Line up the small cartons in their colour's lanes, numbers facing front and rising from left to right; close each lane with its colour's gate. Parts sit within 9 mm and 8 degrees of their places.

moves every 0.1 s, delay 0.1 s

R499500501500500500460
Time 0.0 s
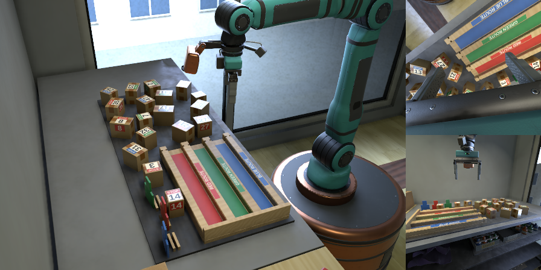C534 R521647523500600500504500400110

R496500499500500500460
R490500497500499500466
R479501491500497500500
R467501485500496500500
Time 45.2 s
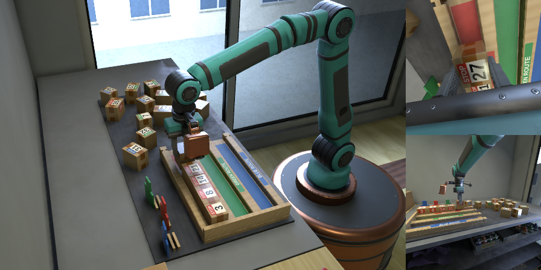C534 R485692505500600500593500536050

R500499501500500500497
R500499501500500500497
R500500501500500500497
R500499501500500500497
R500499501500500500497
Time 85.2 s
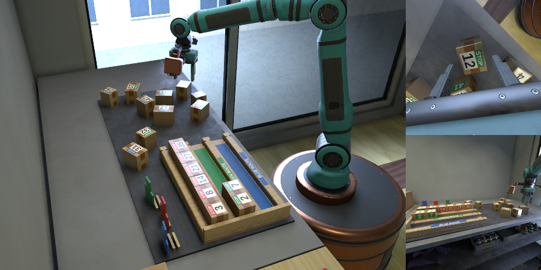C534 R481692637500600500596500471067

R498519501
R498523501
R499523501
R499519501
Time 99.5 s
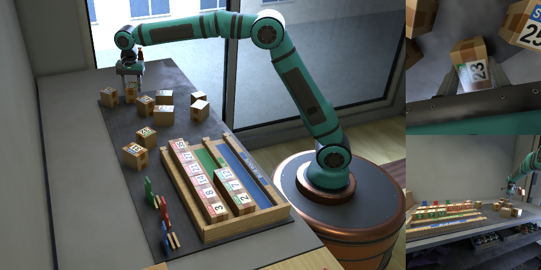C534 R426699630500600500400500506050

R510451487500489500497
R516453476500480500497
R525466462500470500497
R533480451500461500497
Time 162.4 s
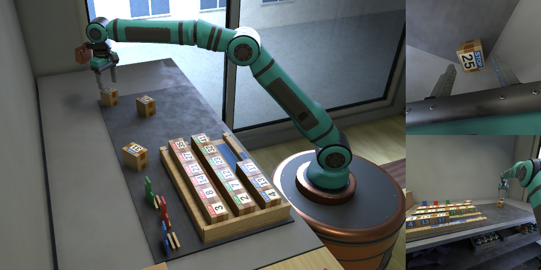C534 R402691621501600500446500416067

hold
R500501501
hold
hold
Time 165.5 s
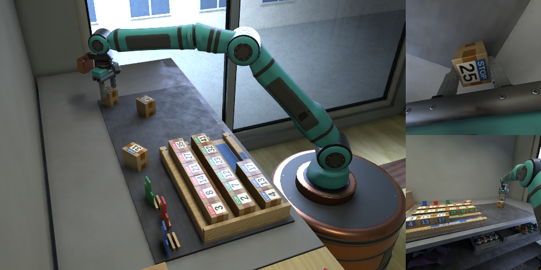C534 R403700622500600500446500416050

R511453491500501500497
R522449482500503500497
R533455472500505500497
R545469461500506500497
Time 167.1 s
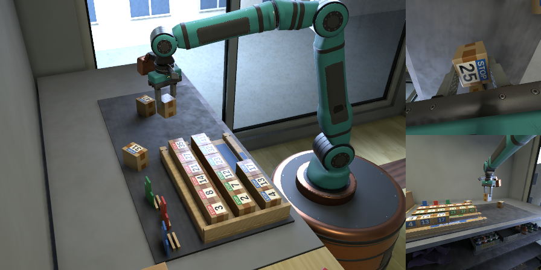C534 R473680558499600500420500440050

R559500447499508500497
R559500448499508500497
R559499447500508499500
R559499447500508499497
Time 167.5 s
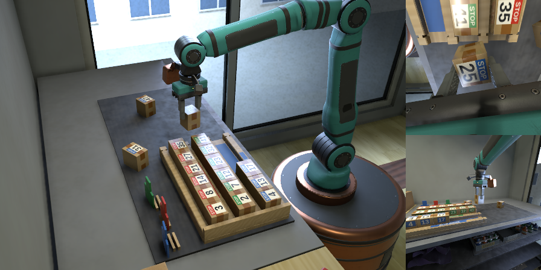C534 R495680538499600500414499449050

R559500447499508499497
R558500448499508500497
R557500449499508499500
R550504454499507499500
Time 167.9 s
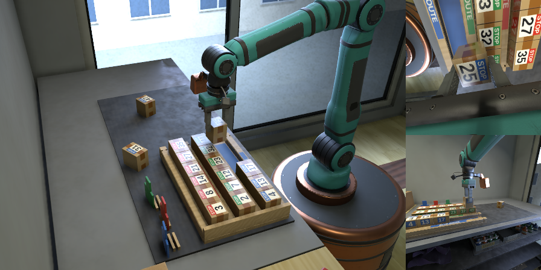C534 R516680519499600501409499458050

R540510462499506499500
R527521474499504499500
R516528484
R507528492500501499500
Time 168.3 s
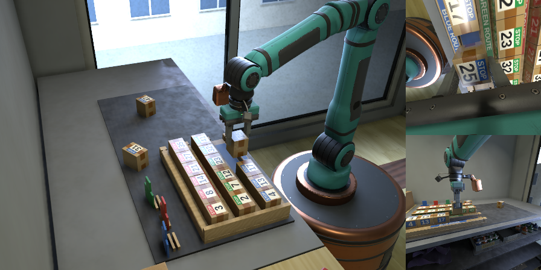C534 R528686507500600500407500463050

R501520497
R499511500
hold
hold
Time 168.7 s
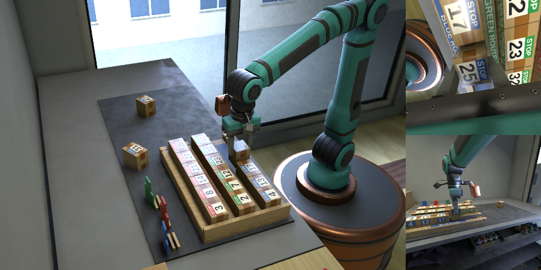C534 R529692506500600500407500464050

hold
hold
hold
R498500501
R497501501
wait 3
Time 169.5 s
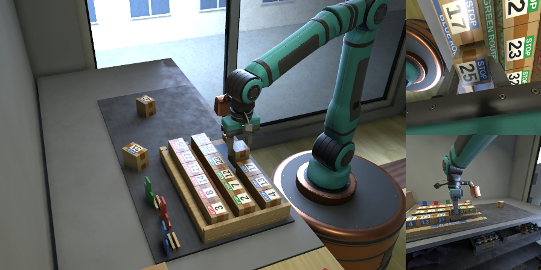C534 R528692506500600500407500464050

R500504500
R500509498
R501516497
R501520496
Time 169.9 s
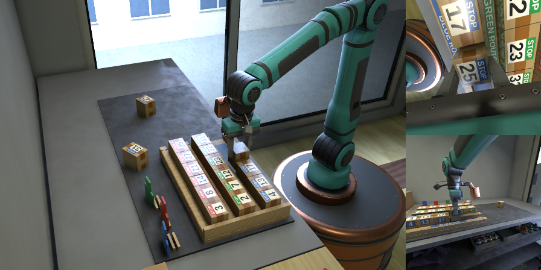C534 R529694506500600500407500464050

R501518496
R500512497
hold
R499502500
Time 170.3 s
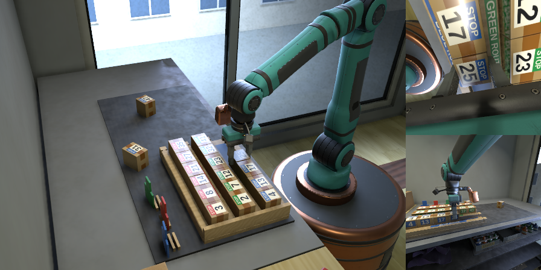C534 R529699504500600500407500464050

hold
hold
R499500501500500500517
hold
hold
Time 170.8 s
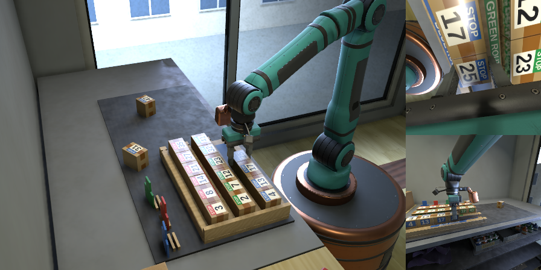C534 R529700504500600500407500464067

hold
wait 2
R499497501
R499490501
R499482501
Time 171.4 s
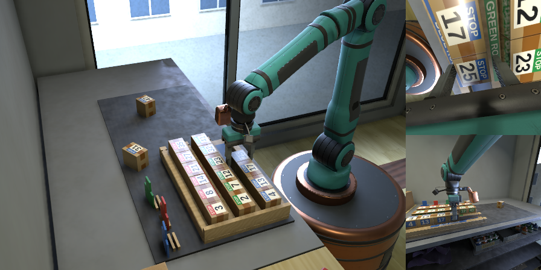C534 R529698504500600501407500464067

R499474501
R499475501
R499483501
R495493501
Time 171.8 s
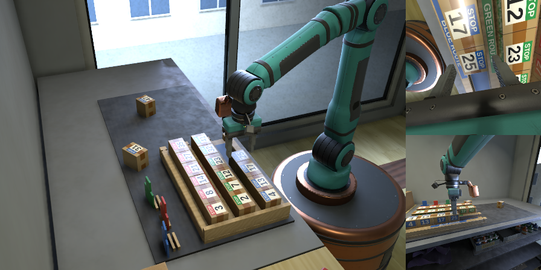C534 R529690504500600500407500464067

R488498502499498500500
R477500504499496500500
R464501507500494500500
R449501509500492500500
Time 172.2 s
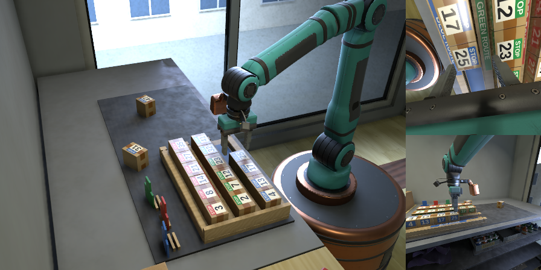C534 R522689505500600500408500460067

R437500510500490500500
R430500511500488500500
R427500512500488500500
R426501513500488500500
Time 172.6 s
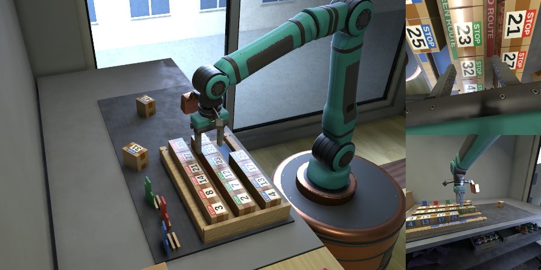C534 R498689509500600500415500447067

R425501513500488501500
R425501512500488501500
R426500512500488501500
R428500512500488501500
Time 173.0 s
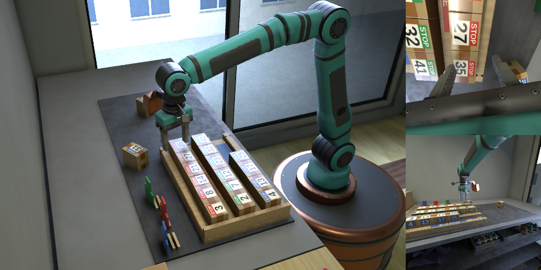C534 R471689514500600500424500435067

R431500512500489501500
R440500510500490501500
R452500508500492500500
R467502506500494500500
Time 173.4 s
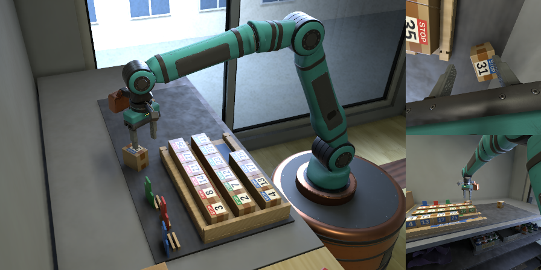C534 R448690517500600500433500425067

R482505504
R492506502
hold
R500500501500500501500
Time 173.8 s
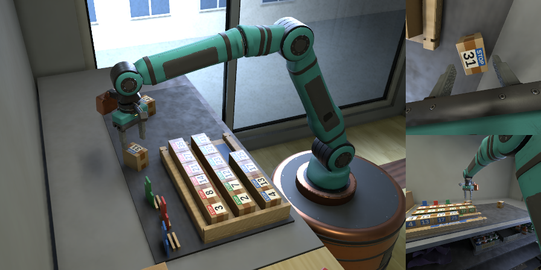C534 R443692518501600500436500424067

hold
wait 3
R502499501
R503498501
hold
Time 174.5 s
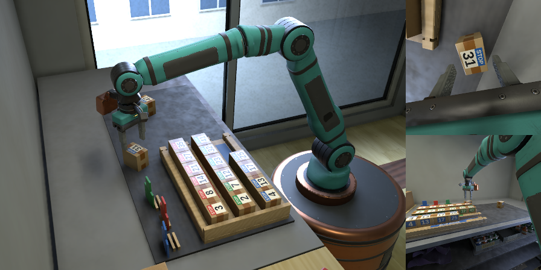C534 R443692518500600500436500424067

hold
hold
R501502501
R501506500
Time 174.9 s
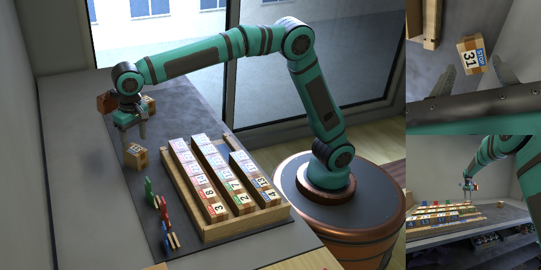C534 R444692518500600500436500424067

R501512500
R500518500
R500522500
R500522500499499500500
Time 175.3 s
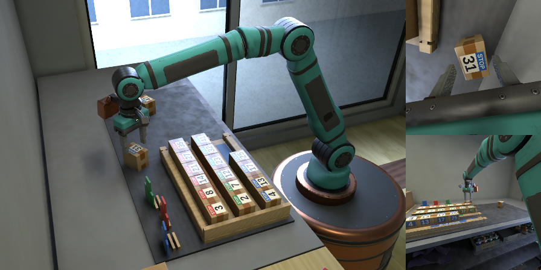C534 R444698518500600500436500424067

R501517501
R501511501
R501505501
hold
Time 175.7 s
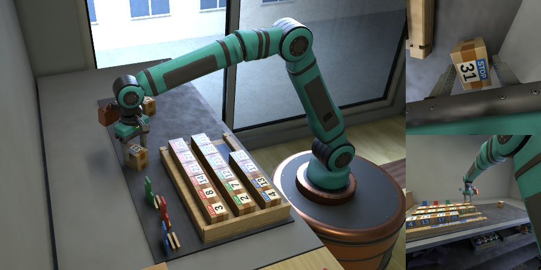C534 R444703518500600499436499423067

hold
R501499501500500500481
hold
hold
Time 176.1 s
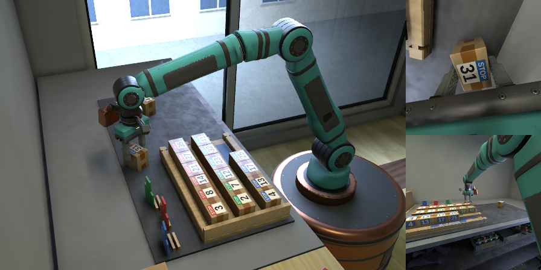C534 R444703518500600499436500423050

hold
hold
R500499501500500500497
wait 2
R501499501
hold
R501498501500500500497
R501492501500500500497
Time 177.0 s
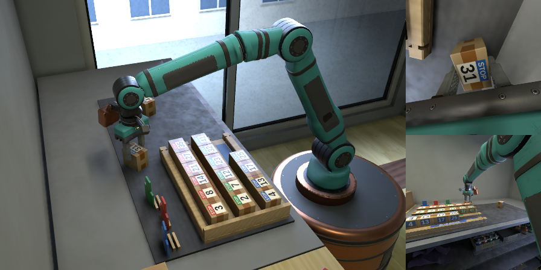C534 R444703518500600499436500423050

R501483501500500500497
R501468501500500500497
R502456501500501500497
R508451502500502500497
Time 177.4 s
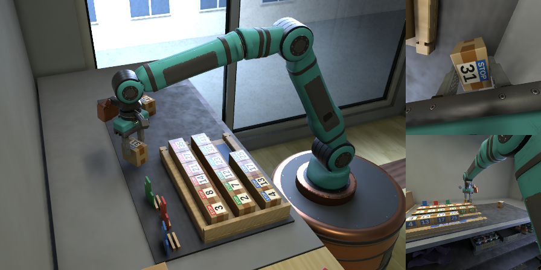C534 R444694518500600500436500423050

R516453502500503500497
R530465502500505501497
R543479503500507500497
R558491504500510500497
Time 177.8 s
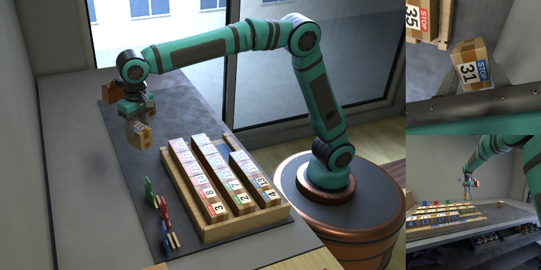C534 R453680518500600500431500427050

R567496505500512500497
R574498505500513500497
R576498504500514500497
R576499504500514499497
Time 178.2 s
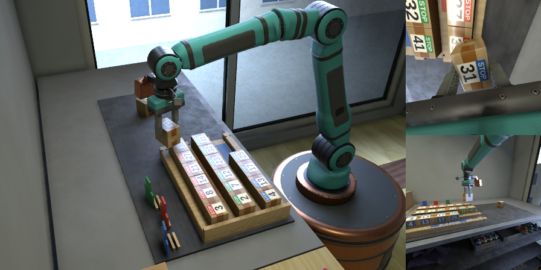C534 R478679519499600500421499439050

R575500505500514499497
R574500505500513499500
R572500505500513500500
R564499504500512499500
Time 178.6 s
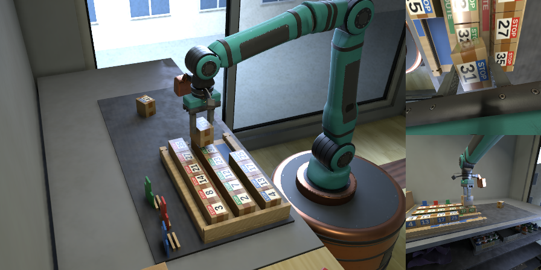C534 R506680520499600500411499454050

R553500503500510499497
R538506502500507499500
R524513502
R511522501499502499497
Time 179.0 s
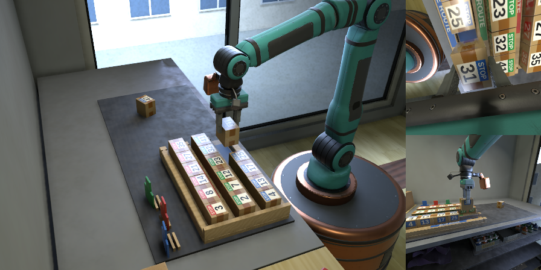C534 R522681521499600500407500463050

R503528501499501499497
R500526501500500500497
R499519501500500500497
R499510501500500500497
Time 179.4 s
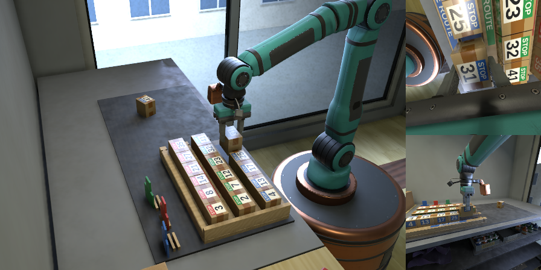C534 R523690521500600500407500464050

R499504501500500500497
hold
hold
hold
hold
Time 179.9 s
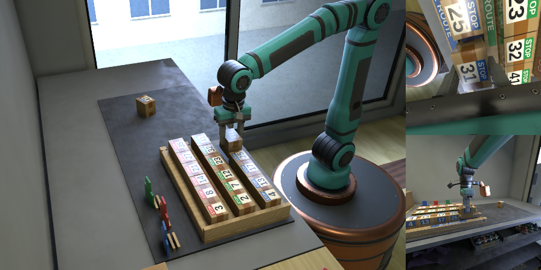C534 R523691521500600500407500464050

hold
R497501501
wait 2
R499500501500500500497
R499500501500500500497
R499501500500500500497
R499501500500500500497
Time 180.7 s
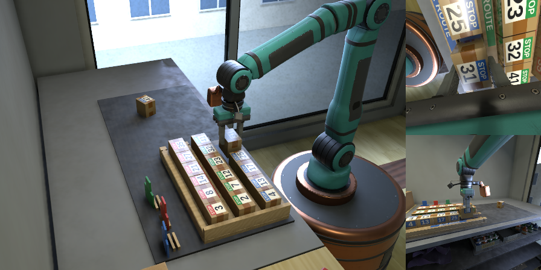C534 R523691521500600500407500464050

R499500501500500500497
R499500501499500500497
R499500501499500500497
R499500501500500499497
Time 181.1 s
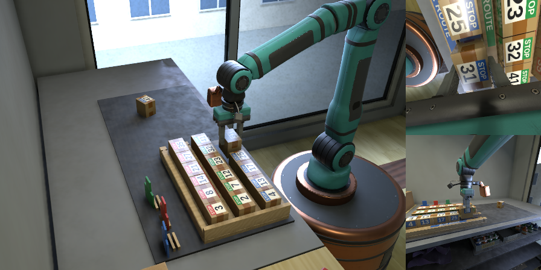C534 R523692521499600499407499464050

R499500501500500499497
hold
R499503500500500500500
R500507499
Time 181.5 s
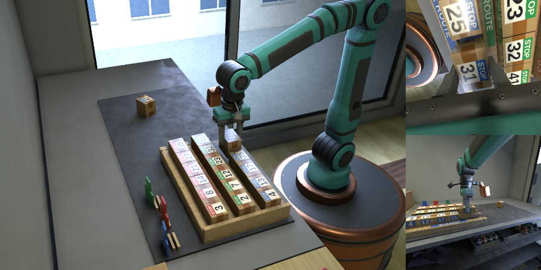C534 R523692521500600499407500464050

R501514497
R501520496
R501519496
R501515497
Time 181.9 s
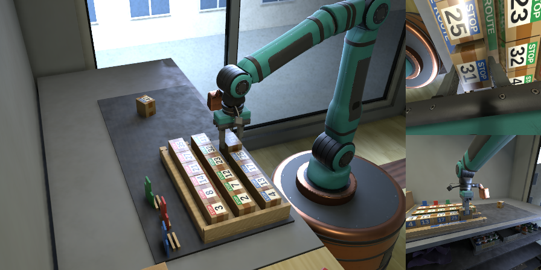C534 R523697520500600500407500464050

hold
R500503500
hold
hold
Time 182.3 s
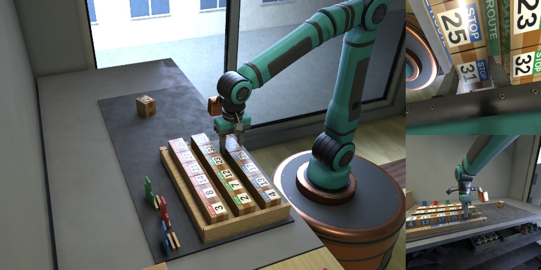C534 R524700519500600500407500464050

hold
R499501501500500500517
hold
R499500501
hold
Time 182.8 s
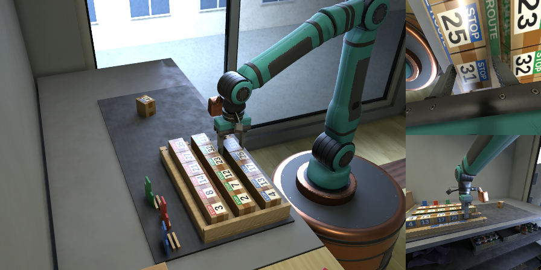C534 R524700519500600500407500464067

hold
hold
hold
R499495500
R499489500
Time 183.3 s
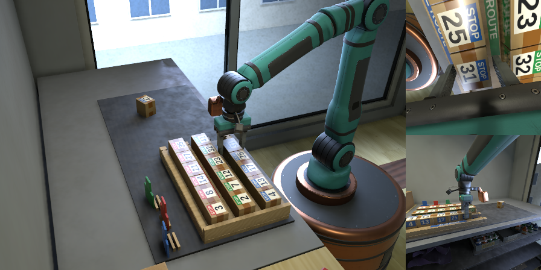C534 R524699519500600500407500464067

R499480501
R499474501
R499477501
R499486501
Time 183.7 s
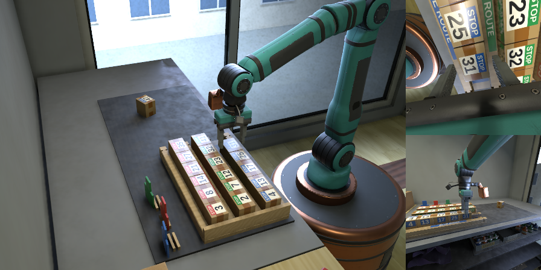C534 R524691519500600500407499464067

R495495505
R489499511500498500500
R480500520500497500500
R470500530500496500500
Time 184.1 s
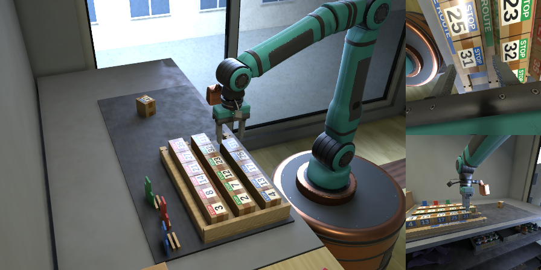C534 R520689522500600500407500462067

R460501540500495500500
R453501548500494500500
R449501553500493500500
R447500555501493500500
